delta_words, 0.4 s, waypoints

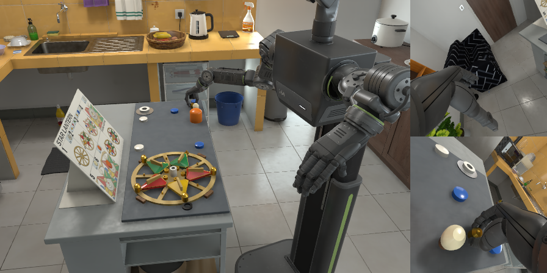R -71 799 1624, 0 100 0, -92 0 40, 18, tips 12 22 105, 20 52 106, 5 54 105, -8 34 55, -18 33 50. L 214 403 507, 0 100 0, 93 0 36, 81, tips 13 10 103, 18 -89 104, 3 -90 105, -11 -90 102, -24 -88 86. Base. Camera 830, 0 52 85, 100 0 0

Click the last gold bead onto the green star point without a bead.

R right 0 close 17t502517495i498490497m500494498r500500498l501500498 L right 0t500500500 B500500500
